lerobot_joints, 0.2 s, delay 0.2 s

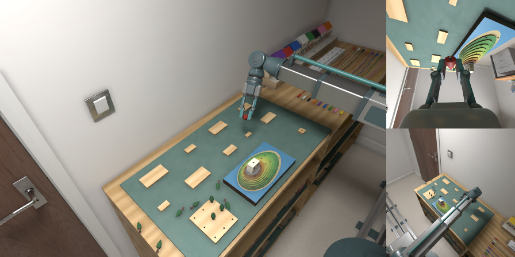R joints -2 93 126 125 33 -102 75, 719 148 1002, -17 52 -84, -93 -36 -3, 22. Torso joints 659. Base. Camera 247 843 1696, 56 -48 -68, -69 -72 -7
{"j1.pos": -2.4, "j2.pos": 93.5, "j3.pos": 125.6, "j4.pos": 125.5, "j5.pos": 32.6, "j6.pos": -101.7, "j7.pos": 75.1, "grip.pos": 23, "t1.pos": 658.8, "forward.pos": 0.0, "left.pos": 0.0, "turn_left.pos": 0.0}

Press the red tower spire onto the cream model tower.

{"j1.pos": -3.0, "j2.pos": 84.6, "j3.pos": 93.5, "j4.pos": 93.4, "j5.pos": 68.6, "j6.pos": -102.9, "j7.pos": 78.6, "grip.pos": 0, "t1.pos": 658.7, "forward.pos": 0.0, "left.pos": 0.0, "turn_left.pos": 0.0}
